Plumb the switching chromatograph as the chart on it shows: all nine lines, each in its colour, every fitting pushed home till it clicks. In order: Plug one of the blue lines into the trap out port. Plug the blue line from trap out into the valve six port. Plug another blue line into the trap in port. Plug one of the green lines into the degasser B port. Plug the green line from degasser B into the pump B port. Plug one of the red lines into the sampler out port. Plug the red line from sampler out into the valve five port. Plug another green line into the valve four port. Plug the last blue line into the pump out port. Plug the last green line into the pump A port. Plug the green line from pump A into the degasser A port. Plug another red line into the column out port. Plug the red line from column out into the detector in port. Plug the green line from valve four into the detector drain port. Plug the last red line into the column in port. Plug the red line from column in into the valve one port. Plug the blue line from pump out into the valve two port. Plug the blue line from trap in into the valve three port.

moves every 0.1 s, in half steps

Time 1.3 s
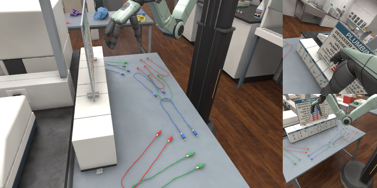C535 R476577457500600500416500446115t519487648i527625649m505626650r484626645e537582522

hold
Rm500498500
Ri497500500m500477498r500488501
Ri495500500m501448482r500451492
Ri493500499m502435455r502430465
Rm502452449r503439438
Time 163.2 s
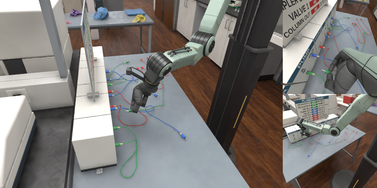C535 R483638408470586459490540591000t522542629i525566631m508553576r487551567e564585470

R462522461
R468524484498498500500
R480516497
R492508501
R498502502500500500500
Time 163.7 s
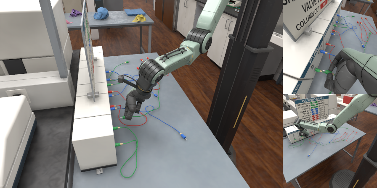C535 R477643405471586458489540591000t522542629i525566631m508553576r487551567e558579465

hold
hold
R492500501
R484500497500498500500
R474498496500496500500
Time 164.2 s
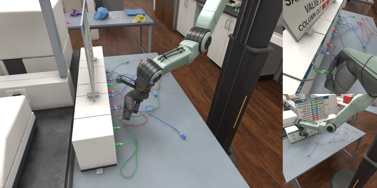C535 R475643404472586458488540591000t522542629i525566631m508553576r487551567e557578464

R468498494498494500500
R472500495
R480500497
R484498497
R488498498
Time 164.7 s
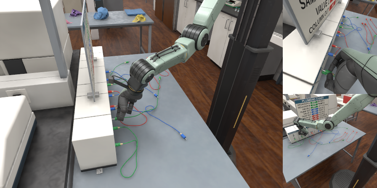C535 R469643403473586457486541590000t522542629i525566631m508553576r487551567e552573462

R492498499
R494500499
hold
hold
hold
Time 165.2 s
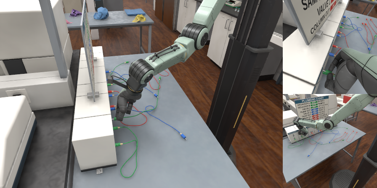C535 R468643403473586457486541590000t521542628i525566631m508553576r487551567e551573461

R498498500500496500500t502512495i502488493m500501501r500500501
R496498501500492500500t503519490i504482488
R492498501t504522488i505479485
R488498498t504523487i505477484
R483498495m500500499
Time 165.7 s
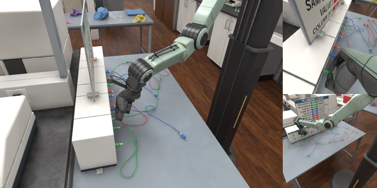C535 R467643403474586456483541590000t521542628i525566631m508554577r487551568e551573462

R479498494r500500499
R475496494
R473496493
R473496493
hold
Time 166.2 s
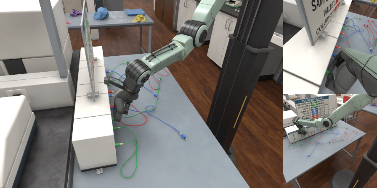C535 R465643402474586457484540590000t520543628i524566632m508554576r487551567e548569460

hold
hold
Rt504517491i504482489
R482496497t501506498i501493497
Rt500499500i500500501
Ri500501500
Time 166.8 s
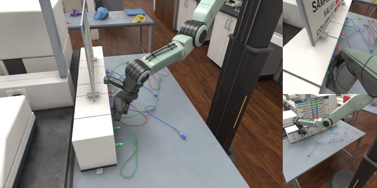C535 R464642402473586457484540590000t519542629i524567633m508554576r487551567e548569460

Rt501499500
Rt501499500i500501499
R494502499t501496500i500503499
Rt501494500i499508498m500499504r500499504
Rt501496500i499509498m500498508r500499506
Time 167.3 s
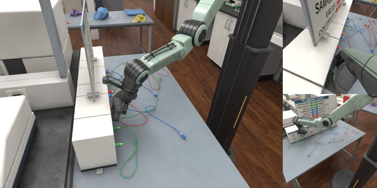C535 R464642401474586456483540590004t520539628i524570632m508554576r487551568e548568459

Rt501499500i499509498m500498509r500499507
R495502507t501501500m500499508r500499507
R498502512t501501500m500500506r500499506
R500502512r500499505
R504504513t501501500m499501503r500499503
